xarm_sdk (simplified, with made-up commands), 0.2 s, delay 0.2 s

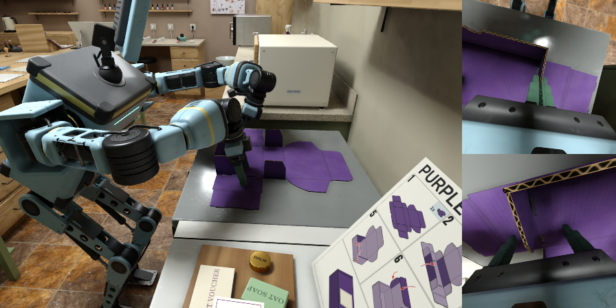R 593 -88 17, 28 2 -96, -7 100 0, 92. L 542 132 54, -37 -4 -93, -8 100 -1, 3. Base. Camera 683 -837 491, -15 87 -48, 98 17 0
right.set_servo_cartesian([593.2, -87.8, 17.0, -179.9, 16.4, -175.8])
right.set_gripper_position(709)
left.set_servo_cartesian([542.5, 131.5, 53.8, -179.1, -21.9, -175.9])
left.set_gripper_position(23)
base.move(0.0, 0.0, 0.0)

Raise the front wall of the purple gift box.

right.set_servo_cartesian([590.5, -89.1, 3.5, -178.5, 29.5, -174.6])
right.set_gripper_position(713)
left.set_servo_cartesian([547.2, 131.4, 40.7, -177.7, -19.9, -176.4])
left.set_gripper_position(0)
